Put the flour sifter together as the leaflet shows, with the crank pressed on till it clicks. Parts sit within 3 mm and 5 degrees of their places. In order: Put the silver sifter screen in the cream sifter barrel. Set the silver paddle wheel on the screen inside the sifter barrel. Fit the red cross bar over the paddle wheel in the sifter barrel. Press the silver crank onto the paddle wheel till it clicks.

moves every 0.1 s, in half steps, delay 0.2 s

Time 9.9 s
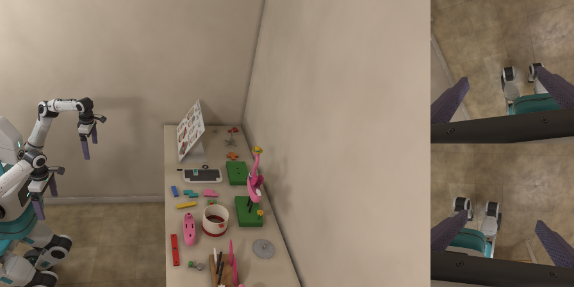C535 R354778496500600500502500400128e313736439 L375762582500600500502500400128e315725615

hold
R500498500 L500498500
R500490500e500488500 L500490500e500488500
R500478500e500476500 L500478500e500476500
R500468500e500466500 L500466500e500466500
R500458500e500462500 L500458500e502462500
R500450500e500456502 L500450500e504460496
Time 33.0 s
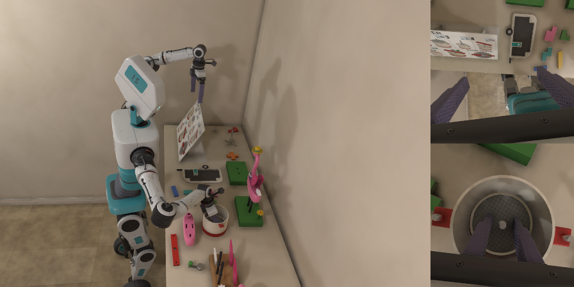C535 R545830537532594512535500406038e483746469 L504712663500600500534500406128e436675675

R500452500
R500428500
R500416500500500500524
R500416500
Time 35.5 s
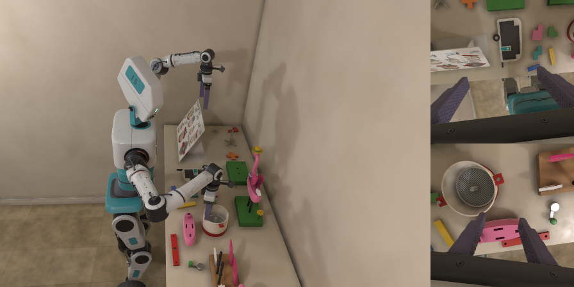C535 R529793514500600500481500402062e473735465 L516712646500600500516500401128e452675671

B500500429
B500500435
B500500443
L499500502 B500500453
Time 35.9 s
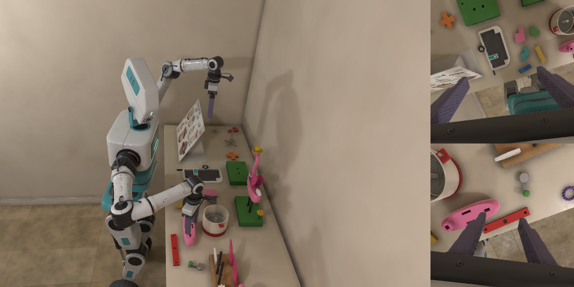C535 R509793491500600500460500408062e444735456 L525712623500600500494500400128e468675661

B500500465
B500500479
R502500501 L501500503
R504500502
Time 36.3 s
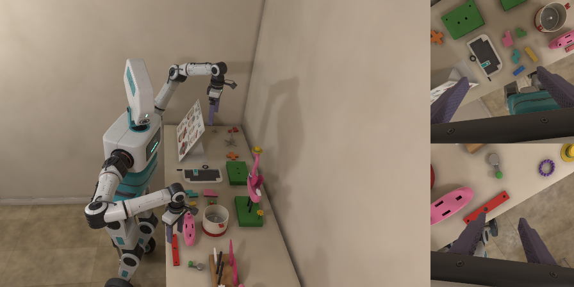C535 R494793479500600500447500415062e423735454 L529712607500600500479500402128e478675654

L501500503
hold
hold
E503501
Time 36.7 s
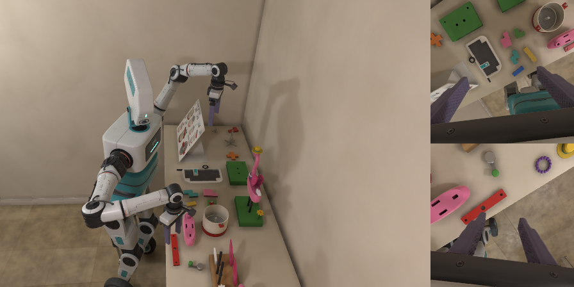C535 R493793479500600500446500416062e422735454 L529712607500600500478500402128e478675653

E518503
E545508
E578514
E609519
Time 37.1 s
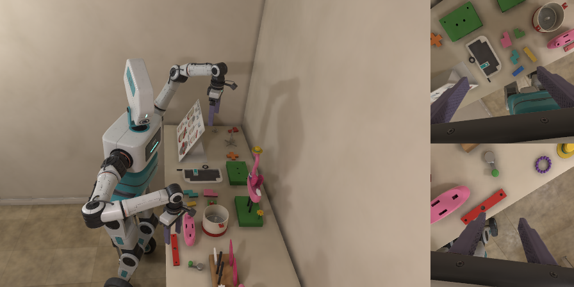C535 R493793479500600500446500416062e422735454 L529712606500600500478500402128e478675653

E633523
E645525
E646525
E633523
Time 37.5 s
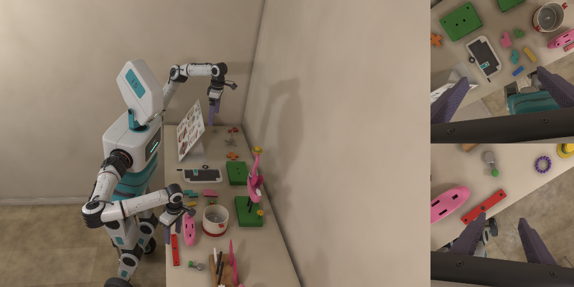C535 R493793479500600500446500416062e422735454 L529712606500600500478500402128e478675653

E610519
E578513
hold
hold
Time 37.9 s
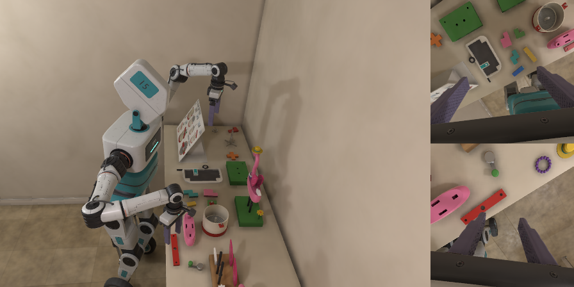C535 R493793479500600500446500416062e422735454 L529712606500600500478500402128e478675653

hold
hold
hold
hold
hold
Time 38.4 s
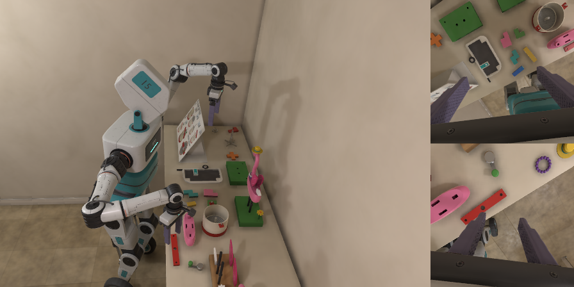C535 R492793479500600500446500416062e422735454 L529712606500600500478500402128e478675653

L507514519500496500460e508506527
L515530541500490498460e518516557
L523544564498484498460e524528582
L529552576498480496500e527540592
L530558582500480496460e529550594
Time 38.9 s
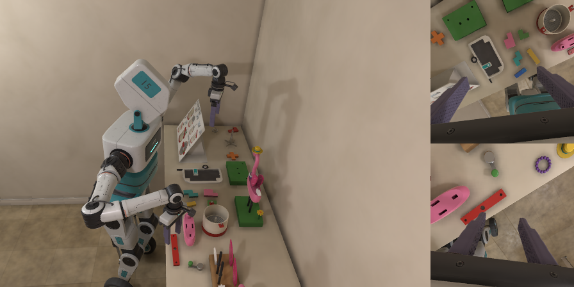C535 R492793479500600500446500416062e422735454 L531716612501600500483500401118e480676659

L530560584500480496464e522550588
L532560585500478496500e508546577
L530558584500478496500e507550571
L530558584500480496500
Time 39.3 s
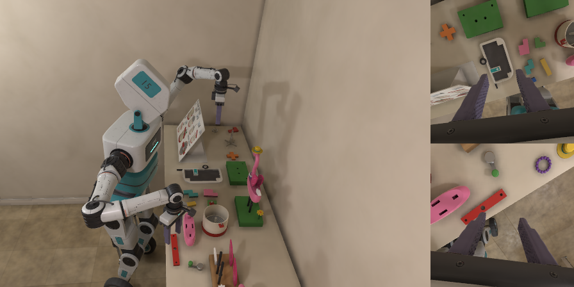C535 R493793479500600500446500416062e422735454 L538729630504600499499499400052e486686679

L532560585502480496500
L530560584502478496500
L530558584502478496500e498556552
L530560586500478496500e497556548
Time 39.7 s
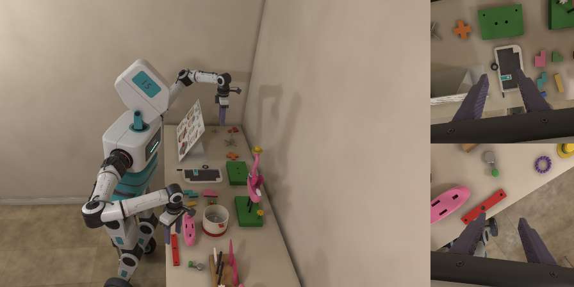C535 R493793479500600500446500416062e422735454 L544742649507600501514500401052e486697694

L532560587500478496500e493550542
L530558584502480496500e495554538
L530558584502480496500
L530560586502478496500
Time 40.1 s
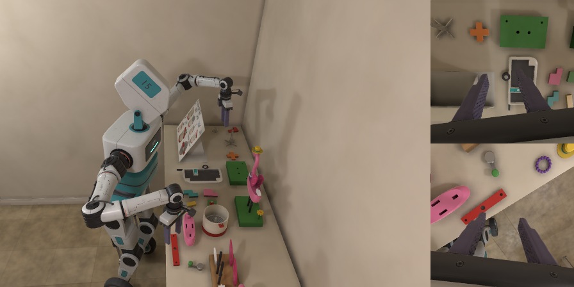C535 R493793479500600500446500416062e422735454 L551755667509600502531499405052e485708704

L530560586504478496500
L532560585504480496500
L532558585502480496500
L530558586502478496500e501542514
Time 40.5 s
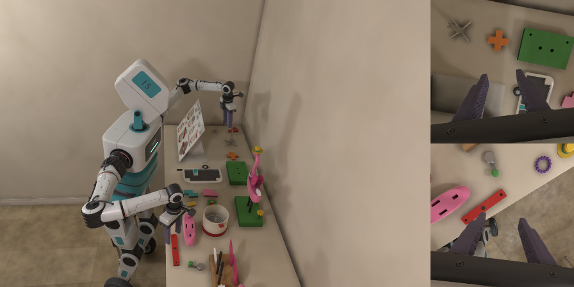C535 R492793479500600500446500416062e422735454 L558768686511599506545500411052e483719711

L530560586502478494500e503542512
L530560586504478494500
L530558584504480496500
L530558584504480496500
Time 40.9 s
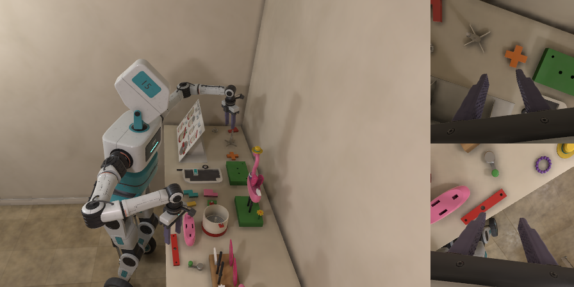C535 R493793479500600500446500416062e422735454 L564781705513599509559500420052e483727714

L530558584504478496500
L530556582504480496500
L529552574502482496500
L522540558502486496500
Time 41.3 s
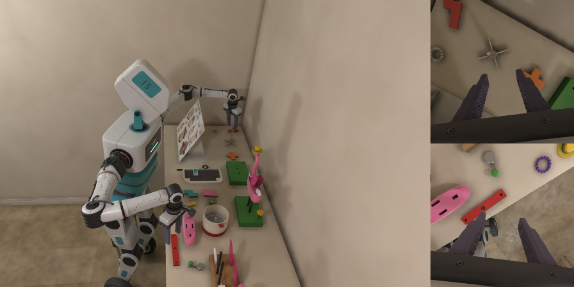C535 R492793479500600500446500416062e422735454 L570794724512598513571501430052e486731713

L515526537502490496500
L511512517
R500500500
hold
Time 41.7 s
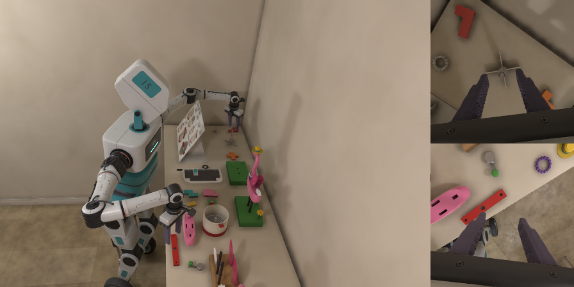C535 R493793479500600500446500416062e422735454 L574802735513598516578500437052e492734709

hold
L498516500500500500488
L498536502
L500552504
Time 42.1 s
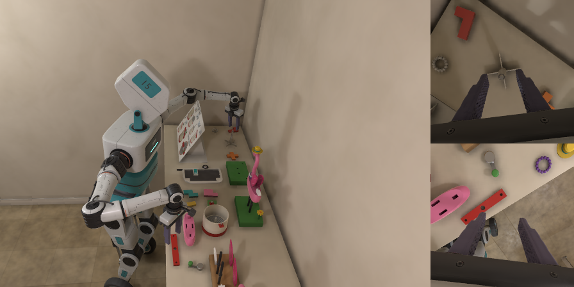C535 R493793479500600500446500416062e422735454 L575802735513598516578500437052e492734709

L500560504502498500500
L498554502
L498540500
L500528502
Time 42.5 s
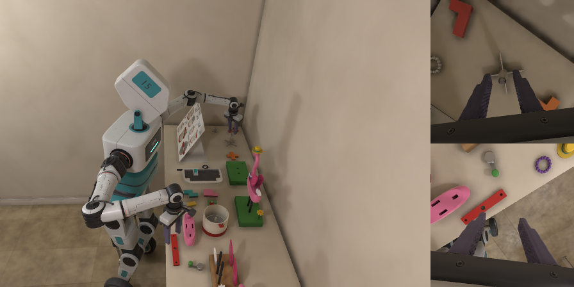C535 R493793479500600500446500416062e422735454 L574814736513598517578501438040e493737709

L500522500
L500512500
L500504500
L500500500
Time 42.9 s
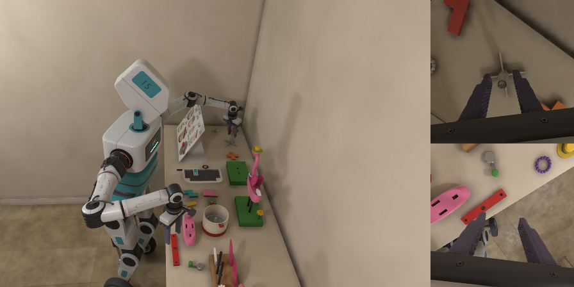C535 R493793479500600500446500416062e422735454 L574820736513598517578501438040e493740709

L500500500500500500460
hold
L500500500
hold
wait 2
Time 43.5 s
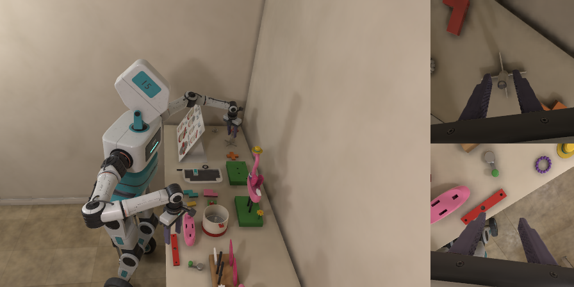C535 R493793479500600500446500416062e422735454 L574820736513598517578500438039e493740709

hold
hold
L500476500
L500452498
L499438486
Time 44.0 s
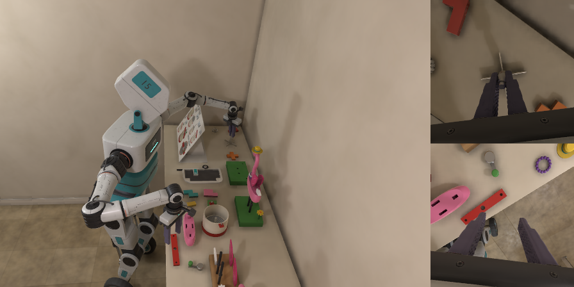C535 R493793479500600500446500416062e422735454 L574820736513598517578500438013e493740709

L496438472
L492446445e479476511
L488454423e479478511
L485466407e485484507
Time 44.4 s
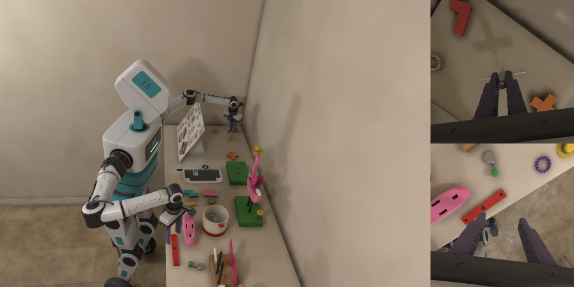C535 R493793479500600500446500416062e422735454 L574808733513598517578500438013e491736711

L485474401498504502500e490490503
L485480397498516502500e494492502
L483482397498528500500e496490502
L483484399498536500500
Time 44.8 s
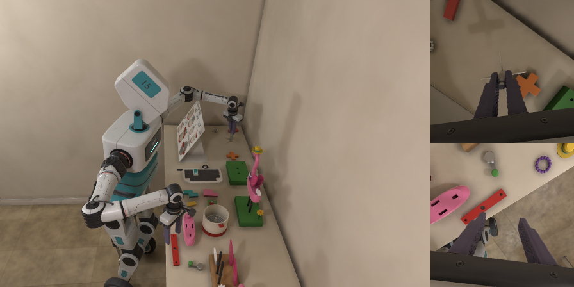C535 R492793479500600500446500416062e422735454 L571800714513598517578501437013e488733712

L483484401498538502500
L483484403498538502500
L483484401500538500500
L483484401500538500500
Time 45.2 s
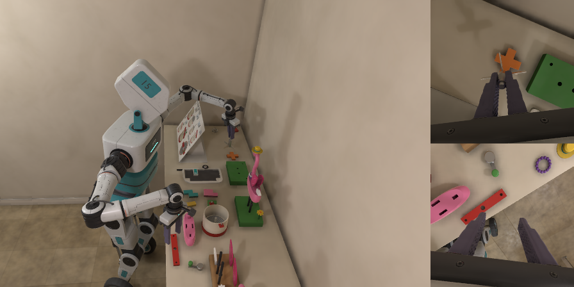C535 R493793479500600500446500416062e422735454 L567796692517598513560500420013e487731712

L481484400500538502500e517480483
L481486402498538502500e520478479
L481486402498538500500e522480478
L481488400498538500500e526480472
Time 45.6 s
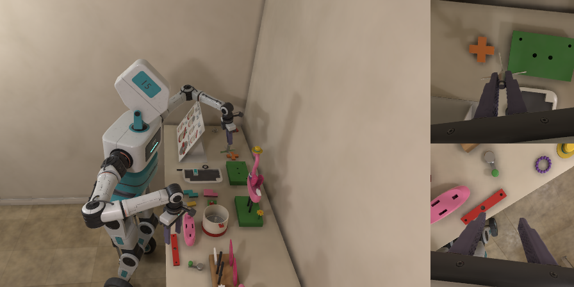C535 R493793479500600500446500416062e422735454 L563793670520598508535501406013e490728710

L483488401500538500500
L483488401500538500500
L483490401498538502500
L483490401498536502500
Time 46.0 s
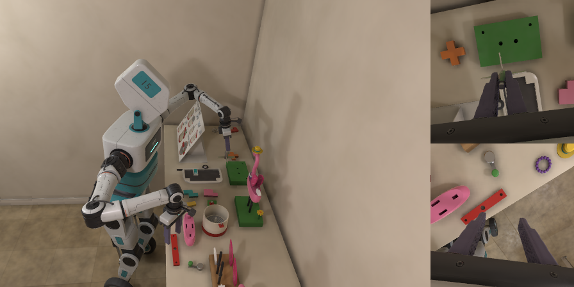C535 R493793479500600500446500416062e422735454 L560790649521598502507501400013e496724704

L485492401500536500500e534478450
L485494399500538500500e532476446
L487496399498538500500
L487496399498538500500
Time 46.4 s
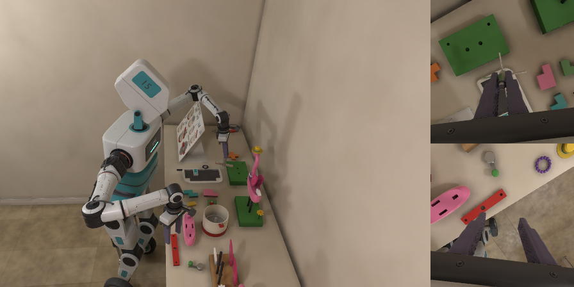C535 R493793479500600500446500416062e422735454 L556789627520598496479501402013e503720694

L487498401498538500500
L487496399500538500500e529492432
L487494399500538500500e525492428
L485492401498538500500e523496427
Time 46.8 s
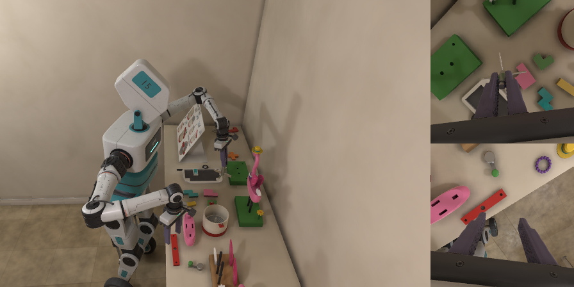C535 R493793479500600500446500416062e422735454 L553788605518598490452500412013e511718680

L485494401498538500500e521502427
L487494401498536500500e518502421
L487492401500536498500
L487490401500538498500
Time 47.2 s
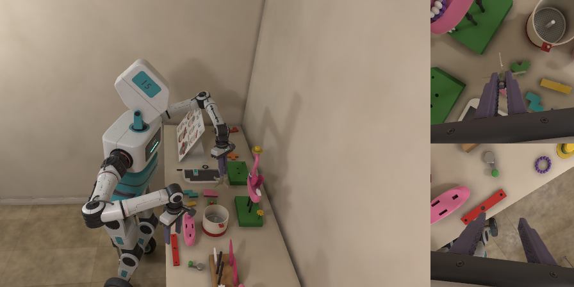C535 R493793479500600500446500416062e422735454 L550787583514598486429500430013e516717664

L485490401498538500500
L485494401498538500500
L487496403498534500500e493512409
L489504409500524498500e487512409
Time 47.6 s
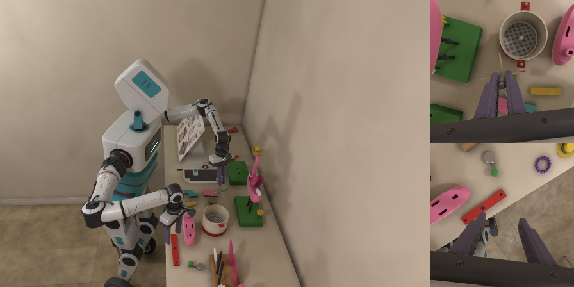C535 R493793479500600500446500416062e422735454 L547785561509598482412500453013e518719645

L490510417498512498500e484514419
L492520439e488516443
L496522466e494514468
L499516486
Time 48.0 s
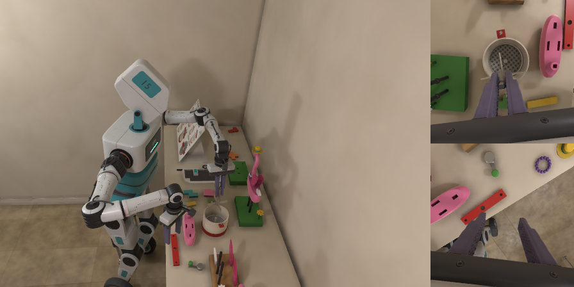C535 R493793479500600500446500416062e422735454 L544786541506598481405500470013e516722625

hold
hold
hold
hold
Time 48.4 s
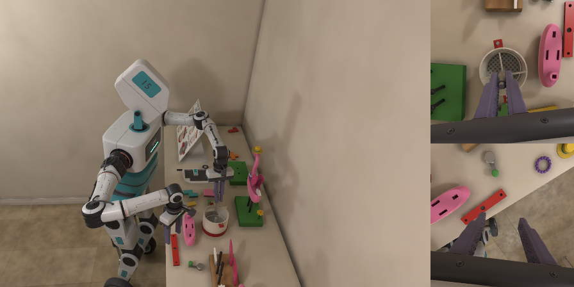C535 R493793479500600500446500416062e422735454 L544789536506598480405500470013e515724621

L502518498
L504536496
L502546496
L502542496
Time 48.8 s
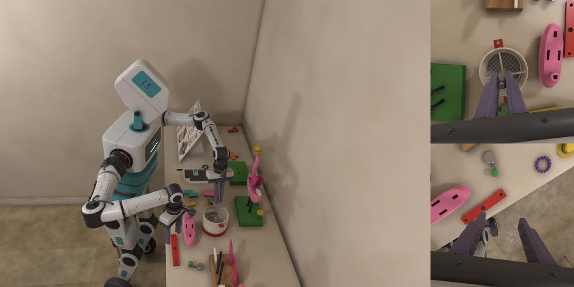C535 R492793479500600500446500416062e422735454 L544792536506598480405500470013e515725621

L500532498
L500524500
L500522500
L500524500
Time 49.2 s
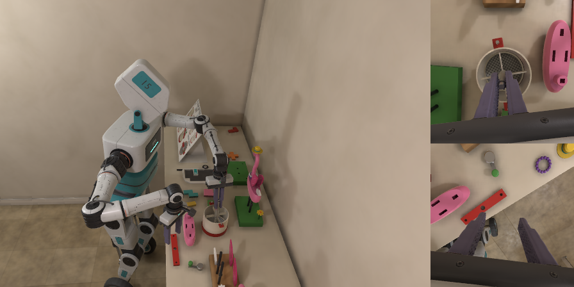C535 R493793479500600500446500416062e422735454 L544800536506598480405500470013e516730620

L500530500e500506500
L500536500
L500538500
L500536500
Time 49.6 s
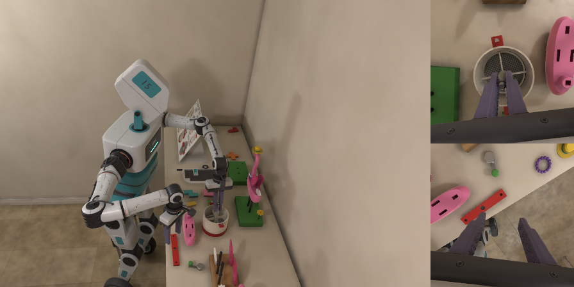C535 R493793479500600500446500416062e422735454 L544806536506598480405500470013e517732620

L500530500
L500522500
L500512500
hold
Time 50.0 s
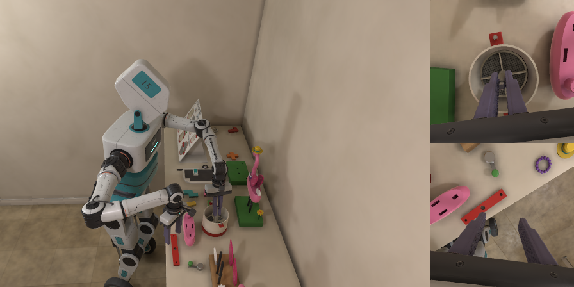C535 R493793479500600500446500416062e422735454 L544813536506598480405500470013e517736620

hold
L498502502
L498502502500500500527
L498502502
hold
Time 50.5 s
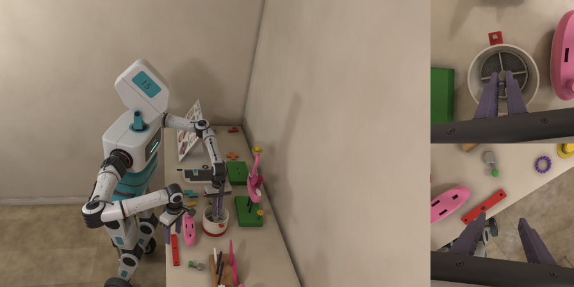C535 R493793479500600500446500416062e422735454 L544814536506598480405500470013e517737620

hold
hold
hold
R499514510500512500500 L500478500
R501530520500526500500 L500454500
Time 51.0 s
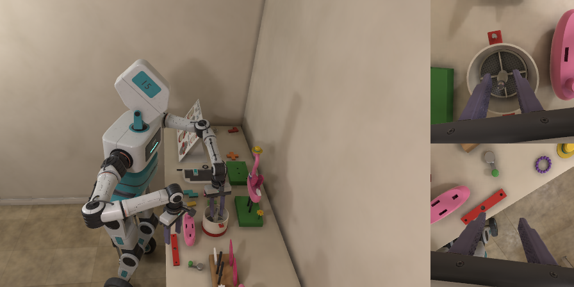C535 R493793479500600500446500416062e422735454 L544814536506598480405500470040e517737620

R502546530500540500500 L500430500
R501558538500550500500 L500420500500500500540e492454499
R501566544500556500500 L496424506500500500540e494456506
R501566546500558500500 L487440513500500500540e499466516
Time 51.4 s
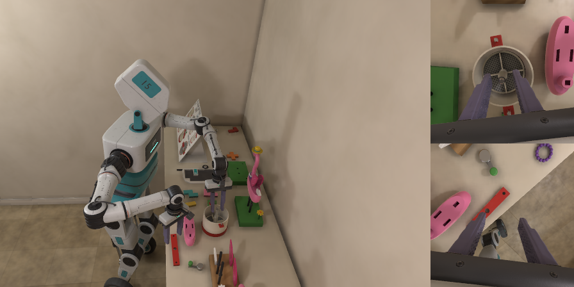C535 R493800484500600500428500431062e424736454 L544803536506598480405500470040e517733621

R501562542502556500500 L474460530500500500540e505468536
R503554538502550498500 L459474545500500500540
R500542528500538498500 L446484558500500500540
R501526518500526500500 L437488568502500502540
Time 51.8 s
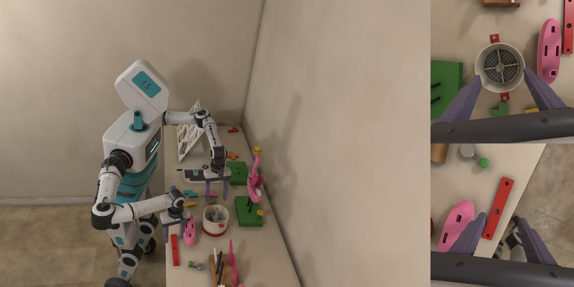C535 R493814493499600500406499466062e429737454 L540791540507598480405500470080e516724625

R501512508 L433490571502500502531
R500504504 L433490573e497472574
R500500500500500498500 L433490573e493474572
R500500500 L433490573e491480570
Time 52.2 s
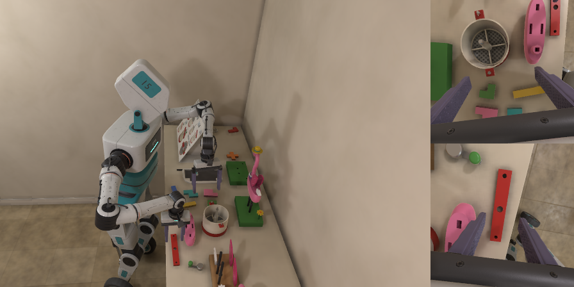C535 R493819496499600500402499481062e433738455 L526789555507598480405501470120e518718641

R500500500500500500500 L437492568e488482561
L443494562
L454494549
L470496532
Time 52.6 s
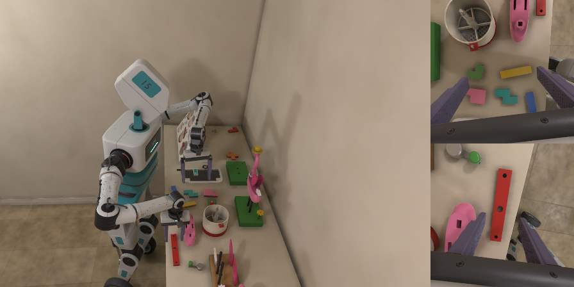C535 R493819496500600500402500481062e432738455 L513786570507598479405501470128e516713657

L485498515
hold
hold
hold
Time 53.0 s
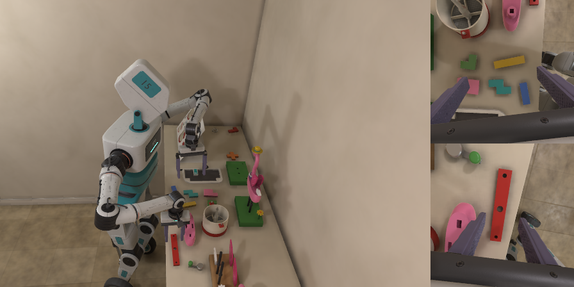C535 R493819496500600500402500481062e432738455 L507786576507598480405500470128e514712663

R502518498500500500486
R504536498
R506552496
R508560497e520508503
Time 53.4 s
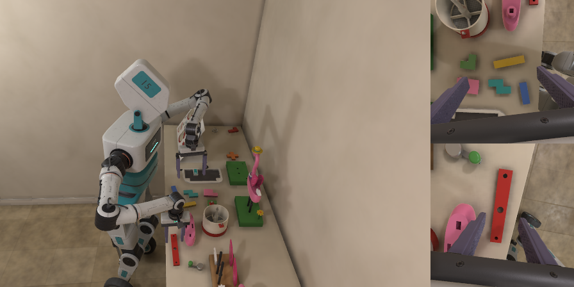C535 R493822496500600500402500481062e433739455 L507786576506598480405500470128e514712663

R506554496
R502540498
R500530500
R500522500
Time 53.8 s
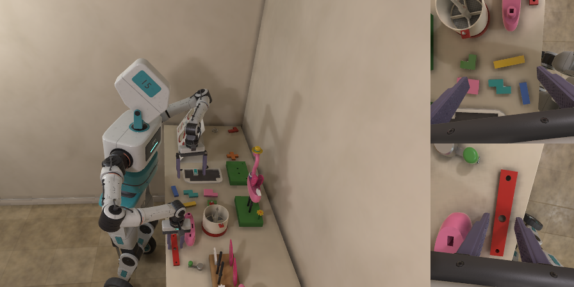C535 R495833496500600500402500481048e436741455 L507786576506598480405500470128e514711663

R500512500
hold
hold
R500500500500498500460
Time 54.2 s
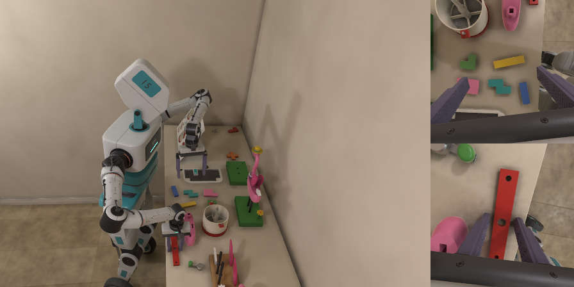C535 R495837496500600500402500481048e438742456 L507786576506598480405500470128e514712663

R500500500500500500460
R500500500500500500460
hold
hold
R500500500500500500471
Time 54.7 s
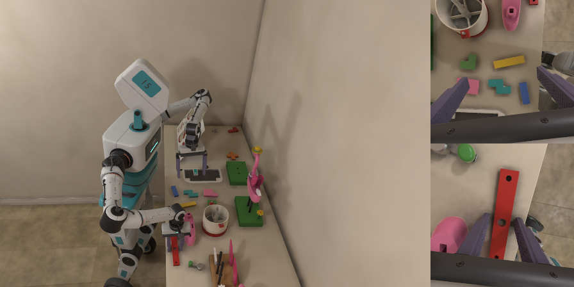C535 R495837496500600500402500481048e438742456 L507786576506598480405500470128e514711663

hold
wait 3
R500474500
R500448500
R500422500500498500500
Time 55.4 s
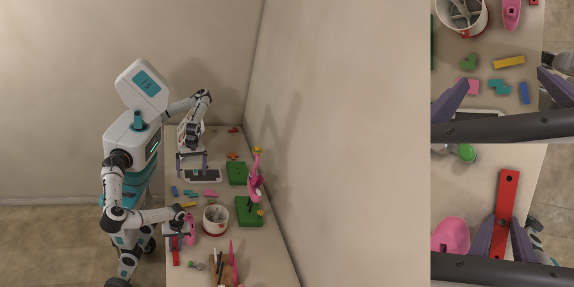C535 R495837496500600500402500481029e438742456 L507786576506598480405500470128e514711663

R500404500
R500394500500496500500
R500394500500496502500e490468501
R504396506500496502500e504462506
